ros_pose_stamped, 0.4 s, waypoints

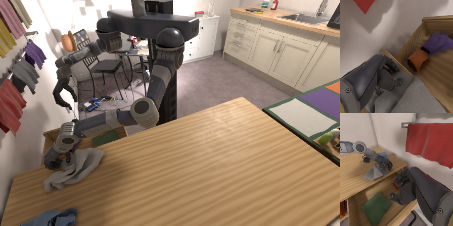R 426 -203 937, 0 65 -76, 99 10 9, 30, tips 14 25 124, 21 69 126, 4 69 125, -12 70 121, -28 71 109. L 629 -27 795, 3 -3 -100, -65 76 -4, 22, tips 15 -30 123, 21 -64 124, 4 -68 124, -13 -65 122, -28 -67 110. Base. Camera 652 627 1449, -59 -45 -67, -58 81 -3
right_pose: {position: {x: 0.4260, y: -0.2027, z: 0.9367}, orientation: {x: -0.620, y: -0.704, z: -0.260, w: 0.227}}
right_gripper: {position: 0.0297}
right_thumb: {thumb_x: 0.0144, thumb_y: 0.0245, thumb_z: 0.1241}
right_index: {index_x: 0.0208, index_y: 0.0694, index_z: 0.1256}
right_middle: {middle_x: 0.0040, middle_y: 0.0691, middle_z: 0.1255}
right_ring: {ring_x: -0.0125, ring_y: 0.0696, ring_z: 0.1214}
right_little: {little_x: -0.0278, little_y: 0.0714, little_z: 0.1095}
left_pose: {position: {x: 0.6291, y: -0.0266, z: 0.7945}, orientation: {x: -0.345, y: 0.938, z: -0.020, w: 0.007}}
left_gripper: {position: 0.0215}
left_thumb: {thumb_x: 0.0151, thumb_y: -0.0295, thumb_z: 0.1232}
left_index: {index_x: 0.0212, index_y: -0.0644, index_z: 0.1239}
left_middle: {middle_x: 0.0043, middle_y: -0.0677, middle_z: 0.1245}
left_ring: {ring_x: -0.0128, ring_y: -0.0648, ring_z: 0.1220}
left_little: {little_x: -0.0278, little_y: -0.0666, little_z: 0.1096}
base: {forward: 0.0000, left: 0.0000, turn_left: 0.000}

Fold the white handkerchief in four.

right_pose: {position: {x: 0.4269, y: -0.2027, z: 0.9366}, orientation: {x: -0.620, y: -0.704, z: -0.260, w: 0.227}}
right_gripper: {position: 0.0298}
right_thumb: {thumb_x: 0.0146, thumb_y: 0.0248, thumb_z: 0.1241}
right_middle: {middle_x: 0.0040, middle_y: 0.0692, middle_z: 0.1254}
right_ring: {ring_x: -0.0125, ring_y: 0.0691, ring_z: 0.1214}
right_little: {little_x: -0.0278, little_y: 0.0710, little_z: 0.1095}
left_pose: {position: {x: 0.6319, y: -0.0294, z: 0.7904}, orientation: {x: -0.345, y: 0.938, z: -0.026, w: 0.010}}
left_gripper: {position: 0.0134}
left_thumb: {thumb_x: 0.0157, thumb_y: -0.0368, thumb_z: 0.1219}
left_index: {index_x: 0.0211, index_y: -0.0616, index_z: 0.1243}
left_middle: {middle_x: 0.0043, middle_y: -0.0653, middle_z: 0.1247}
left_ring: {ring_x: -0.0128, ring_y: -0.0617, ring_z: 0.1219}
left_little: {little_x: -0.0279, little_y: -0.0651, little_z: 0.1095}
base: {forward: 0.0000, left: -0.0001, turn_left: 0.000}
